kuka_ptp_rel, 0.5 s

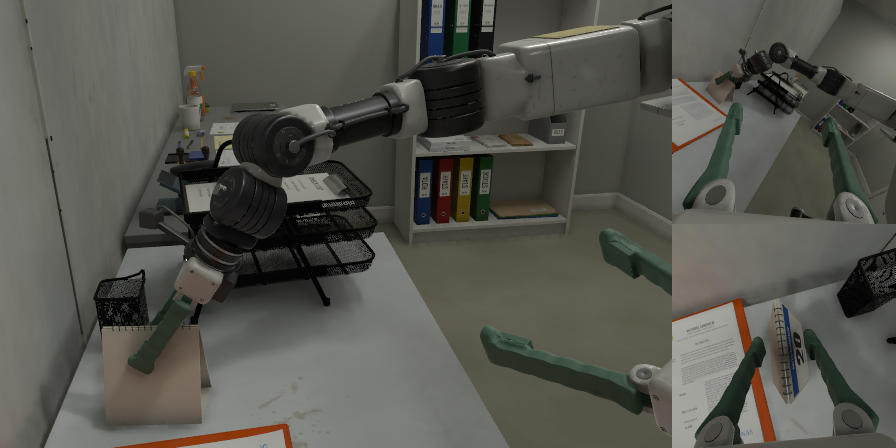R joints 114 4 -86 31 -51 -26 -67, 910 -177 103, 58 -7 -81, -11 -99 1, 62. L joints 47 59 -15 128 -33 17 -91, 518 163 321, 34 -94 -7, -85 -34 40, 124. Torso joints 364. Camera 761 580 561, -13 -92 -36, -99 15 -1

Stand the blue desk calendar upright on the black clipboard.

R: PTP_REL {A1 -0.20, A2 -0.48, A3 -0.10, A4 -1.01, A5 0.44, A6 0.33, A7 -0.47}
